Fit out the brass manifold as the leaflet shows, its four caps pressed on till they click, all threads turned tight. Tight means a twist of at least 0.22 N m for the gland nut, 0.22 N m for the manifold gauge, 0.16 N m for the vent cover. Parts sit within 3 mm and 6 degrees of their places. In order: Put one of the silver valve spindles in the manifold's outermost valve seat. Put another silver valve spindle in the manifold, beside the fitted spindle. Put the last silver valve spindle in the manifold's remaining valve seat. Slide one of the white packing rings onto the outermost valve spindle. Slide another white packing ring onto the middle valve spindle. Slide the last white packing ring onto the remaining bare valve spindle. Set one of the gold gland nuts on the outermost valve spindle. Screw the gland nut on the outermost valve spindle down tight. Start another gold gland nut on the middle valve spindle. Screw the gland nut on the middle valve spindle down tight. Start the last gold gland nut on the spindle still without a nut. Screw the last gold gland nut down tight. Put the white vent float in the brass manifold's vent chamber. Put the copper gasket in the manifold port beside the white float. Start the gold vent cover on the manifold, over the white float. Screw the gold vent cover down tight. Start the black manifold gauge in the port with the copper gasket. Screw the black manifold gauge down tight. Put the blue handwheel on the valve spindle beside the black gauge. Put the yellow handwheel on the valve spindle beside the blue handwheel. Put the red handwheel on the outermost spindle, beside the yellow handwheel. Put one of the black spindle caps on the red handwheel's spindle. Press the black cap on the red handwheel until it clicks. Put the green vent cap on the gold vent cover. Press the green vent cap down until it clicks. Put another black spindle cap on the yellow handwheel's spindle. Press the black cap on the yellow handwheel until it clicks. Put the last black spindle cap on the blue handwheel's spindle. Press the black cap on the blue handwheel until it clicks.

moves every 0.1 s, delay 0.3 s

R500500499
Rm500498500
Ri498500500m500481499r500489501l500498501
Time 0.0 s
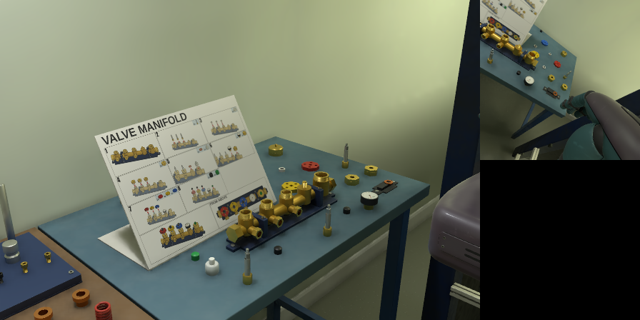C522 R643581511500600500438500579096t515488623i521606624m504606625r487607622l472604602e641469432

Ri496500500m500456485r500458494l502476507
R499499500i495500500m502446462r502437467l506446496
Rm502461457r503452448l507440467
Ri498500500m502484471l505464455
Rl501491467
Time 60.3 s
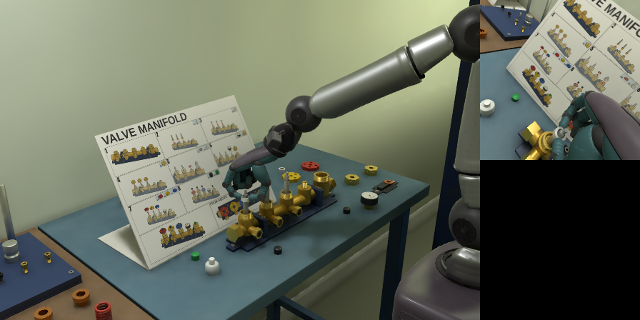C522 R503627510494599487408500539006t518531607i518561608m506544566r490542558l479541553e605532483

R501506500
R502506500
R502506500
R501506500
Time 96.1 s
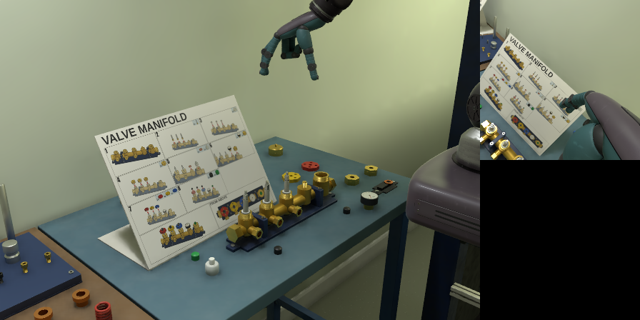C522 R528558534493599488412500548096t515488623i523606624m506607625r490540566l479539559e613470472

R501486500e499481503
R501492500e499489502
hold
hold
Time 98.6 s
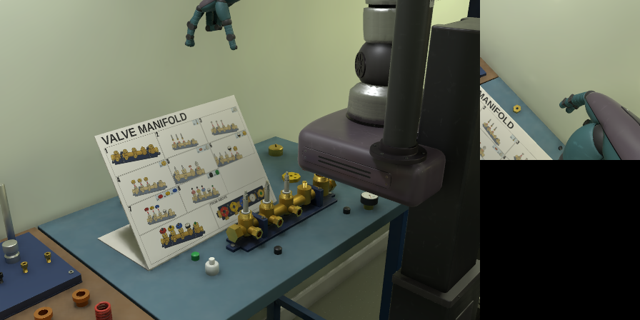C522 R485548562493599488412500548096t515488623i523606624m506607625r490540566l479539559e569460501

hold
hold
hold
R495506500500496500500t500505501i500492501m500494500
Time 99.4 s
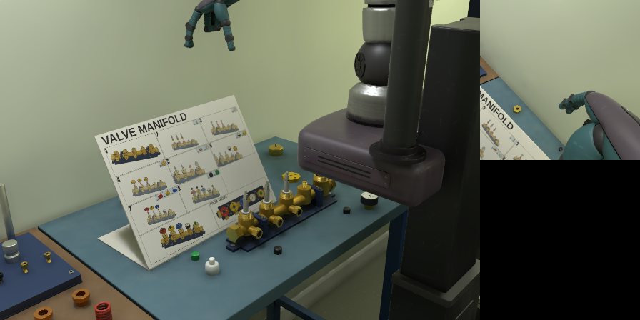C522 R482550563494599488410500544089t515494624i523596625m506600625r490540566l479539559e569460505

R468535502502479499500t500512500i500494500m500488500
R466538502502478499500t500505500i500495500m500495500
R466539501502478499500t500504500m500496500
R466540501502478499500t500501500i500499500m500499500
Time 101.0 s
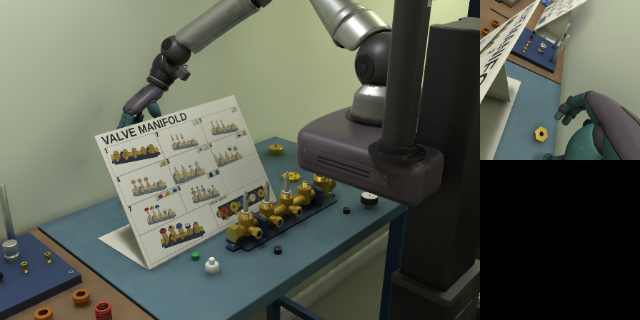C522 R437613561503600498415501447050t515515624i523580625m506580625r490540566l478539560e529512564

R486545497501490502500
R493536499501494501500
R498527500
R500516500
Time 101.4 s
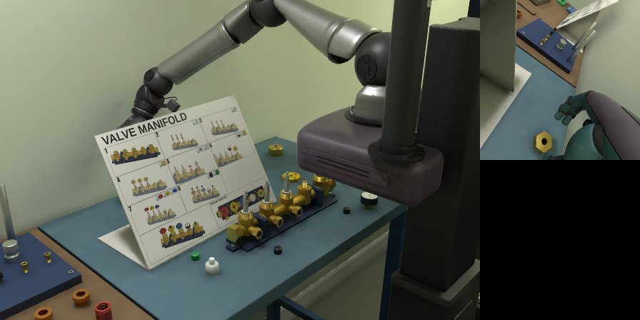C522 R429632560501600499427500432050t515515624i523580625m506580625r490540566l478539560e519531565

R501507500
hold
hold
hold
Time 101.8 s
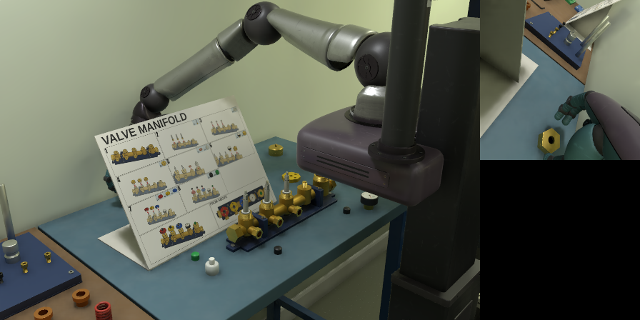C522 R428639560500600500429500430050t515515624i523580625m506580625r490540566l478539560e517538564

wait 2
R500499500501503502500
R499498499503505504500
R498498499505508505500
R498498499506509505500
R498499500506508505500
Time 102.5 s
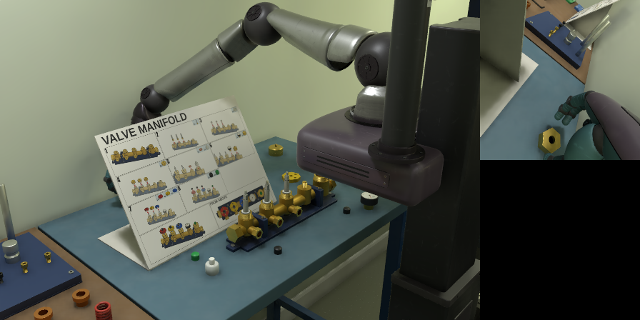C522 R428639560499600501427500431050t515515624i523580625m506580625r490540566l478539560e517537565

R499500500505506504500
R499499500503504503500
R500499500501502501500
hold
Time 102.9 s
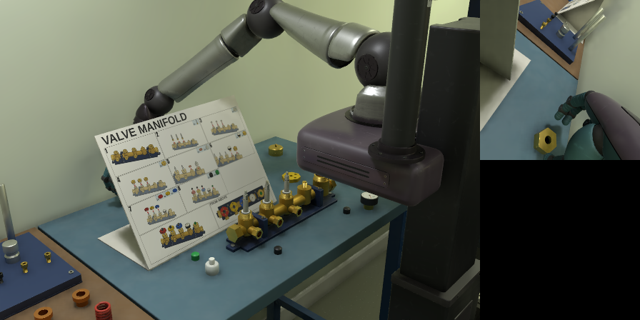C522 R427639560494600508421500439050t515515624i523580625m506580625r490540566l478539560e519533565

hold
hold
R502505500499500502500
R502511500498500503500
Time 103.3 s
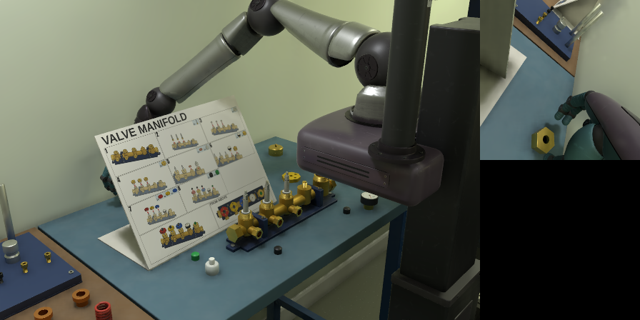C522 R426639560493599510419500441050t515515624i523580625m506580625r490540566l478539560e519532565

R502517500498500503500
R502518501
R501516500499499502500
R501513499
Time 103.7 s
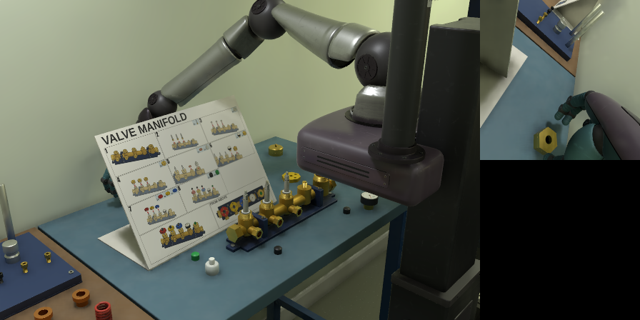C522 R426642560491599508419497441050t515515624i523580625m506580625r490540566l478539560e520536567

R501507500
R502503499500500500500
hold
hold
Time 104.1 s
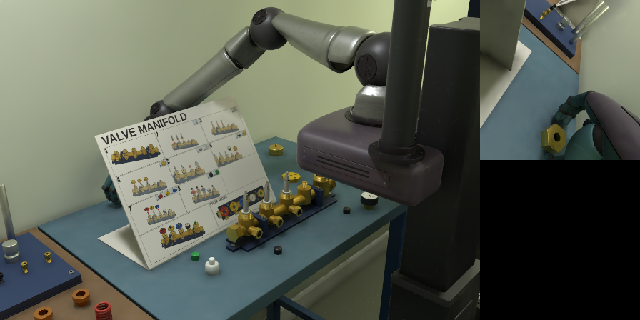C522 R426648560489599507420495440050t515515624i523580625m506580625r490540566l478539560e520542567

hold
Rt500505500i500495500m500495500
hold
Rt500505500i500495500m500495500
Rt500504500i500496500m500495500
Rt500504500i500496500m500495500
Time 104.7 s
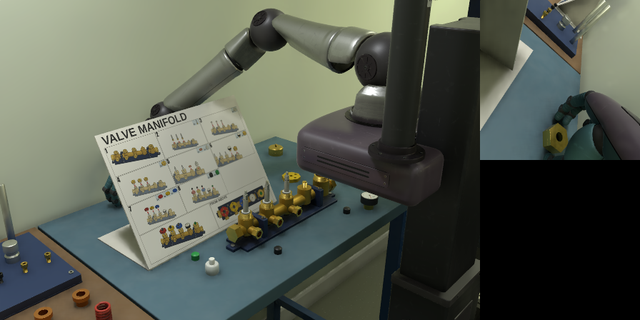C522 R426648560489599507420496440045t515517624i523577625m506577625r490540566l478539560e520542567

Ri500496500m500495500
Rt500504500i500496500m500495500
Rt500499500i500496500m501500500
Rt500505499i500498500m500497499
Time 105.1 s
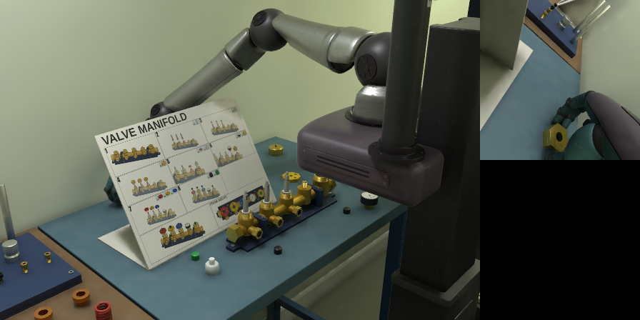C522 R426648560489599507420496440036t515521624i523572625m506572625r490540566l478539560e520542567

Rt501518496i499493498m500492497r500500498l501500498
Rt503530491i499488497m499486495r500500497
Rt503532489i498486496m499485494r500500497l501500497
R501498500t503532489i498485496m499483494r500500497
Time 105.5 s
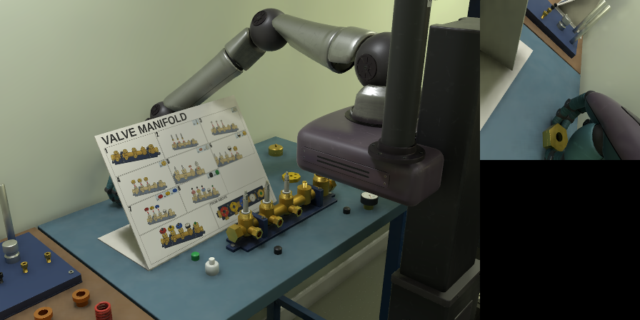C522 R426648560489599507420496440031t515523624i524569625m506569625r490540566l479539559e520542567

R501492500r500500497l500500498
R501483500r500500497l500500498
R503472498498498498500r500500497l500500498
R505463495495496495500r500500497l501501498
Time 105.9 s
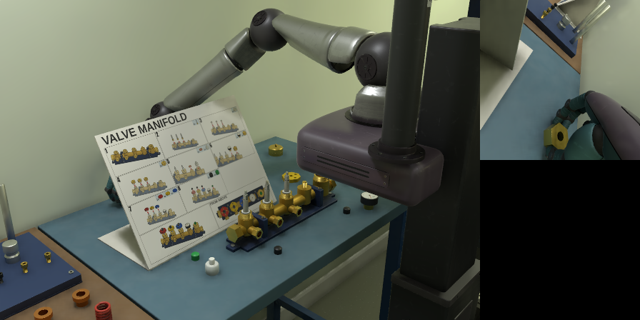C522 R426647560489599507420496440029t515524624i523568625m506569625r490540562l479539556e520541567

R507455491491494492500
R509450488489492489500r500501498l500501498
R512444486491493490500
R515439484493494492500
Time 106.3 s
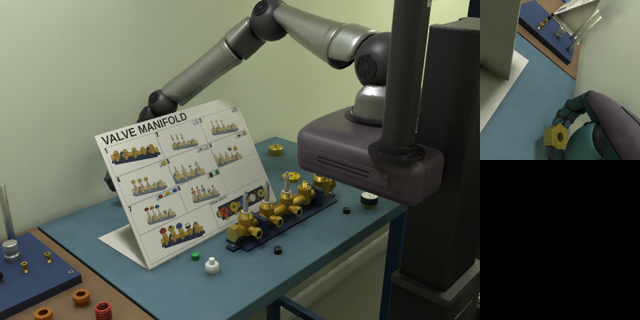C522 R427638559492600504422496438029t516524624i523567625m506569625r490540559l479540554e521536567

R518435482496496496500r499501499l500501499
R519434483499497498500
R519434483501497501500
R518434483502498502500r500501499
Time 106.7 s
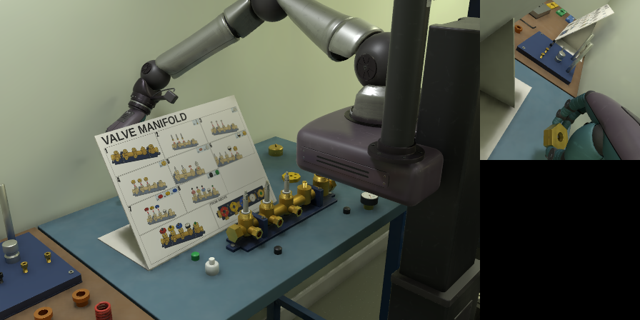C522 R432616553504600493427498432028t516524624i523567625m506569625r490541557l479541552e523520564

R519434483503499504500
R519434484505502505500
R520434485506504507500
R519434485507507507500
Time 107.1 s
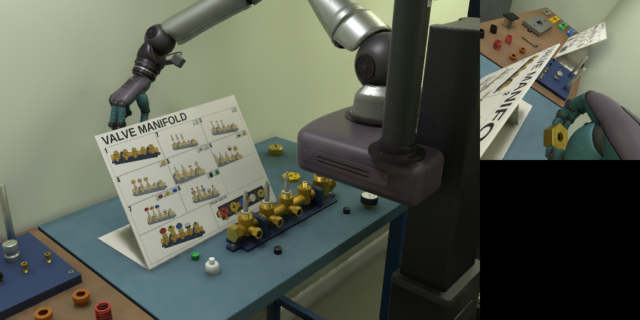C522 R438593547501600495428498430028t516524624i523567625m506569625r490542556l478542551e532501560

R519434484507510507500
R519435482507511507500
R520437482506511505500
R520439482504508503500
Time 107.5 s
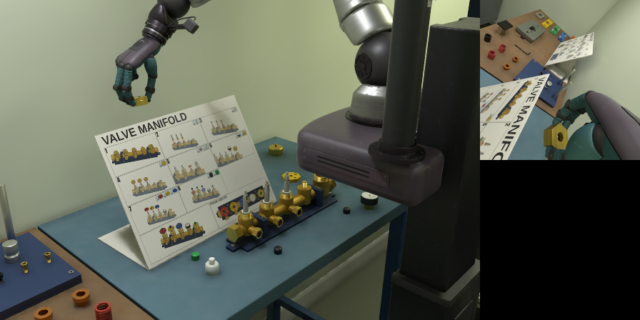C522 R444570542493600504424497435028t516524624i523567625m506568625r490542556l478542551e546482549

R518445483501504501500
R516452485499500499500t501532489e519481466
R514462488498498499500
R510471491498497499500
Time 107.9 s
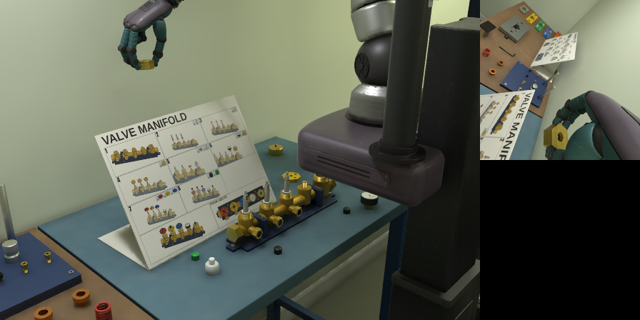C522 R449551537489599510418497443028t516524624i523567625m506568625r490542556l478542551e556471536

R507482494
hold
hold
hold
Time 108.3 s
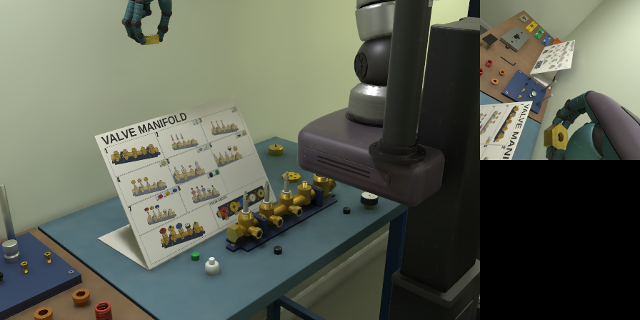C522 R454538532490599508419496442028t514524624i523567625m506569625r490542556l478542551e562465526

B499500500
B493498500
B482493500
B469488500
R506497499500500500500 B457484501
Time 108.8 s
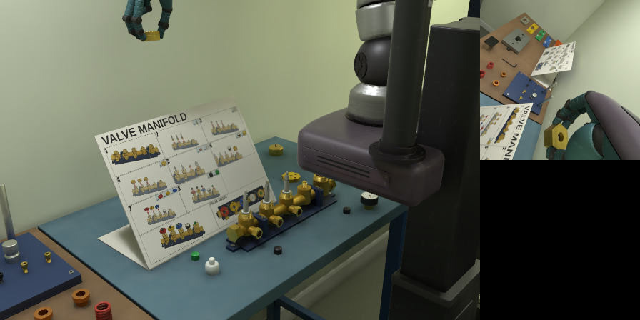C522 R454537532490599508419496442028t514524624i523567625m506569625r490542556l478542551e563465525

R505498499 B448482501
B442480501
B441479501
B442479501
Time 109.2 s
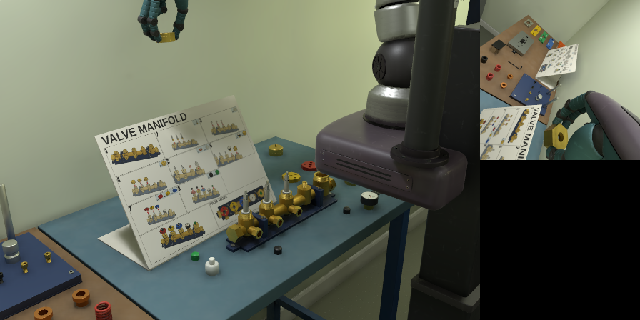C522 R468537525490599508419497441028t514524624i523567625m506569625r490542556l478542551e580465517

B446480501
B453483500
Rt503532488 B464487500
B476491500
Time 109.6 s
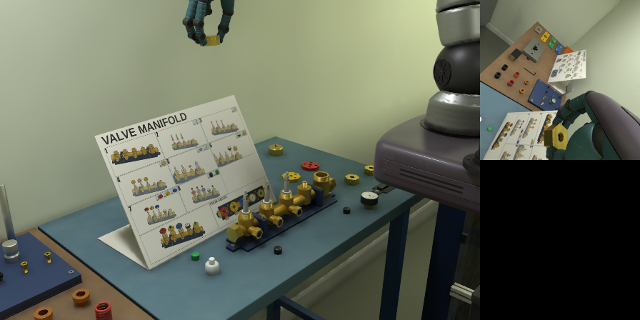C522 R492537513490599508419497441028t514524624i523567625m506569625r490542556l478542551e602465506

B489496501
hold
hold
hold
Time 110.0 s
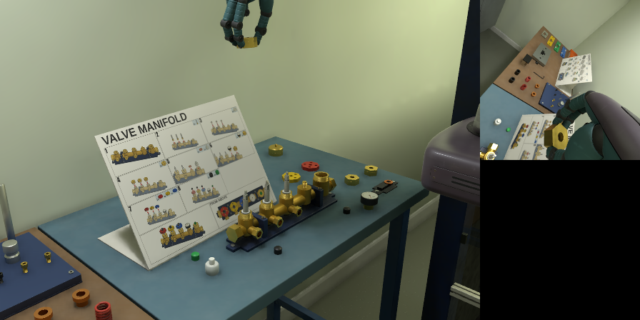C522 R506537506490599508419497441028t514524624i523567625m506569625r490542556l478542551e614465501

hold
hold
R503499499
R502502500e500503500
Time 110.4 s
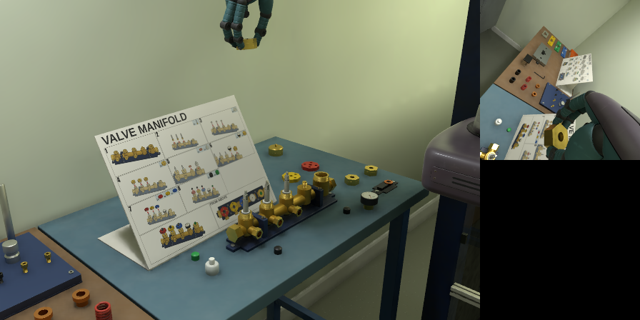C522 R504538507490599508419497441028t515525624i523567625m506569625r490542556l478542551e613465501

R501507500e500508500
R501512500e500514500
R502517500e500519500
R502521500e500523500
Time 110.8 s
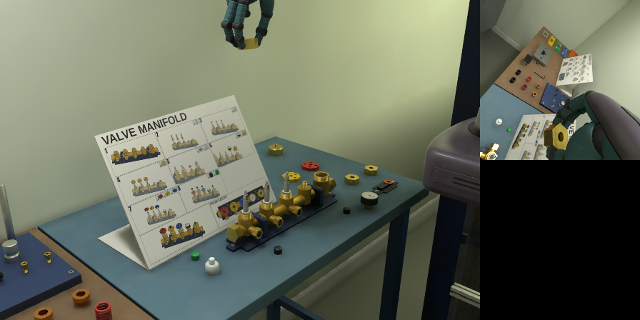C522 R505538506490599508419497441028t515525624i523567625m506569625r490542556l478542551e613465501

R502526500e500525501
R502530499e499526502
R502529499e499526502
R502528500e499526501
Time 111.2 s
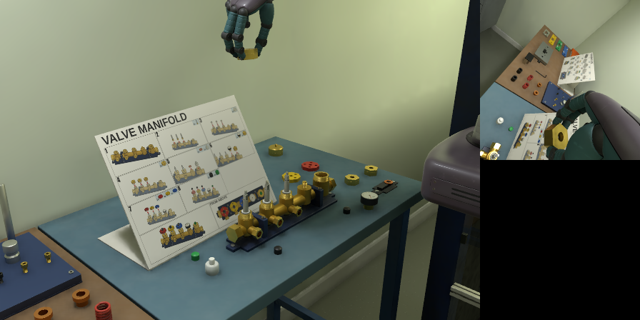C522 R505545507490599508419497441028t515525624i523567625m506569625r490542556l478542551e613474501

R502525500e500526500
R502525500e500526500
R501523500e500526500
R501524500e500526500
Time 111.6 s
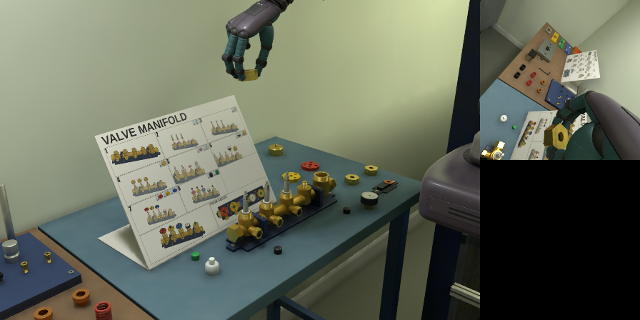C522 R505555507490599508419497441028t515525624i523567625m506569625r490542556l478542551e613483501

R501525500e500526500
R502525499e500526500
R502526499t504531489m500483493e500526500
R502525500e500526500
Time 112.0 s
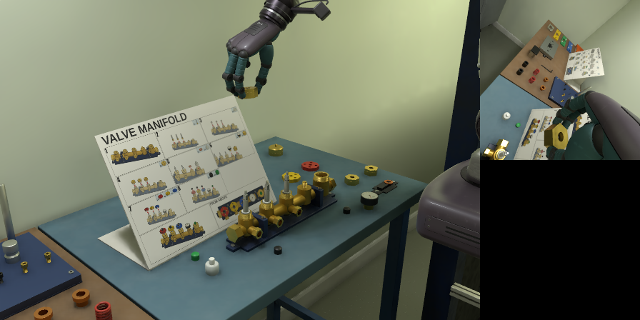C522 R505563507490599508419497441028t515525624i523567625m506569625r490542556l478542551e613490501

R502525500e500526500
R502524500e500526500
R502525500e500526500
R501524500e500526500
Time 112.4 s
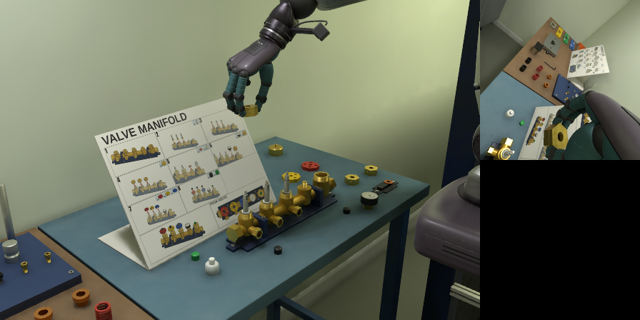C522 R505574507490599508419497441028t516524624i523567625m507569625r490542556l478542551e613501501

R501524500e500526500
R501524500e500526500
R502525500e500526500
R502524500e500526500
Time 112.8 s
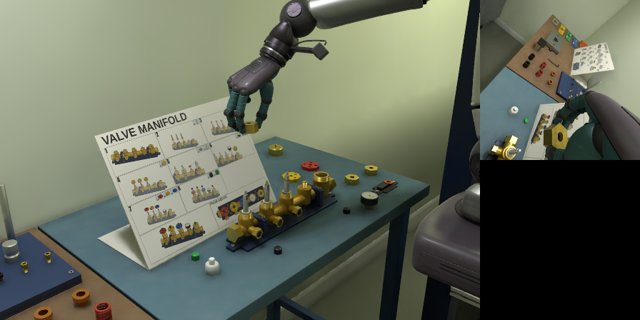C522 R505582507490599508419497441028t516524624i523567625m507569625r490542556l478542551e613510501

R502525500e500526500
R501524499e500526500
R501525499e500526500
R501525499e500526500
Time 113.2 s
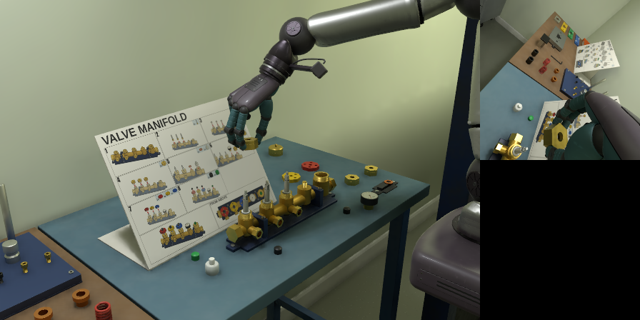C522 R505591507490599508419497441028t516524624i523567625m507569625r490542556l478542551e613519501

R502525500e500526500
R502523500e500526500
R502519500e501525498
R501513500e501520498
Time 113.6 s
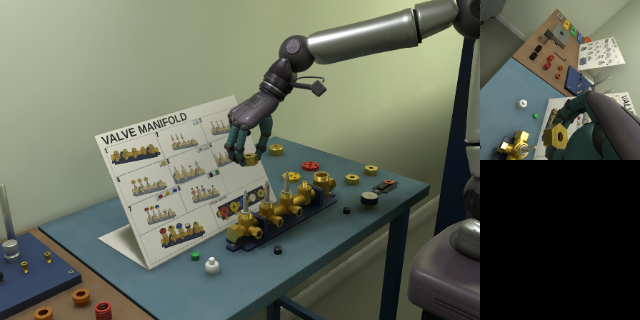C522 R505601506490599508419497441028t516524624i523567625m507569625r490542556l478542551e613528501

R501508500e500512499
hold
hold
hold
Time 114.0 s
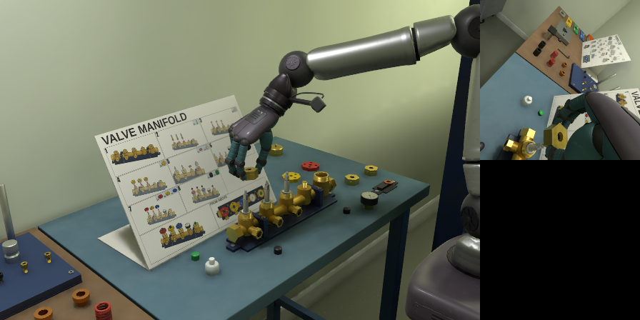C522 R505607506490599508419497441028t516524624i523567625m507569625r490542556l478542551e613535501

Rt501532488i499487496
hold
hold
R499499503501502499500
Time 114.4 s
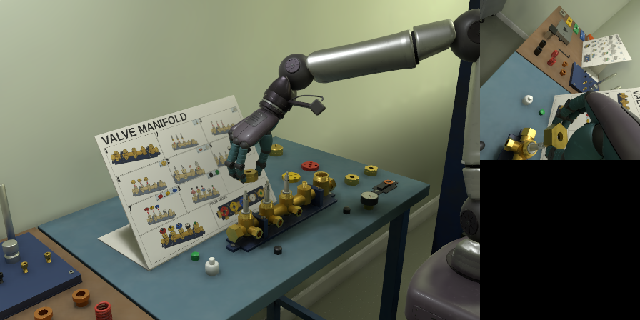C522 R505608507490599508419497441028t516524624i523567625m507569625r490542556l478542551e613536501

R497501505501503498500
R496506506502503498500
R497511505501503498500
R499514503
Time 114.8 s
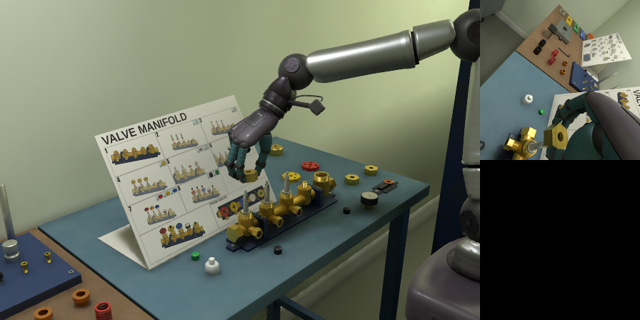C522 R504608507491599509418498442028t515524624i524567625m507569625r490542556l478542551e612536501

R501513501
R502509500t503531489
hold
hold
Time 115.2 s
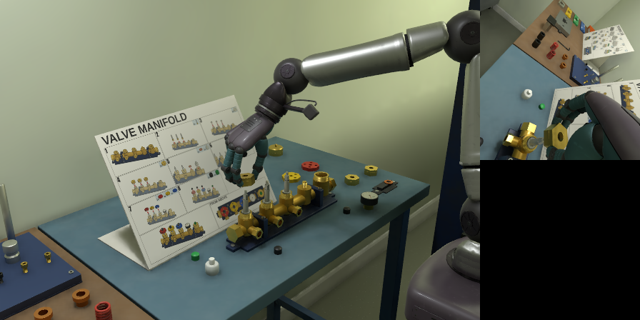C522 R503612509494599510417500445028t515524624i524567625m507569625r490542556l478542551e610537503

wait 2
R501500500
R501501499
R501503499
R501504499
R501505500
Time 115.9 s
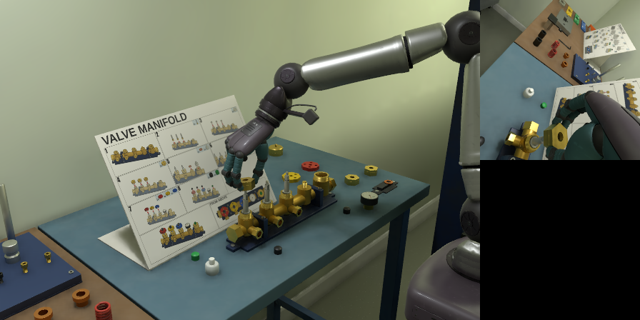C522 R503614509494599510417500445028t515524624i524567625m507569625r490542556l478542551e610537503

R502506500t504532488
R502506500
R502506500
R501505500
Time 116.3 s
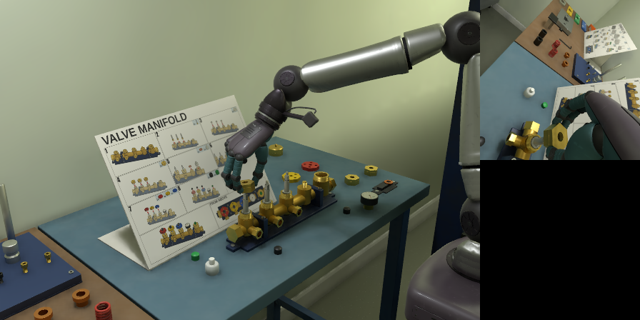C522 R503615509494599510417500445028t515524624i524567625m507569625r490542556l478542551e610537504

R501506500
R501506500
R501506500
R501506500
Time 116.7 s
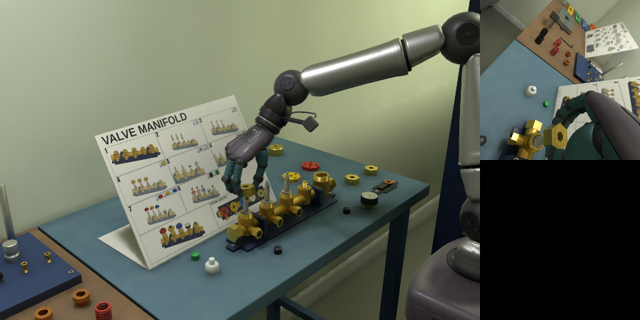C522 R503618509494599510417500445028t516524624i524567625m507569625r490542556l478542551e609538505

R502506500
R502506500
R502505500
R501505500
